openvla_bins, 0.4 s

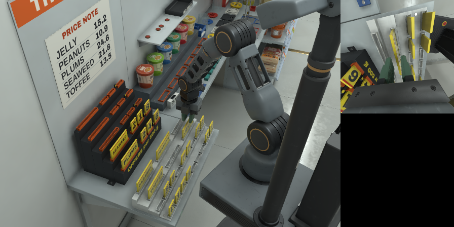R 77 17 1468, 0 75 66, 92 26 -30, 20. Base. Camera 1897, 0 -75 -66

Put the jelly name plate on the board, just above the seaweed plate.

128 140 139 128 128 128 34 128 128 128
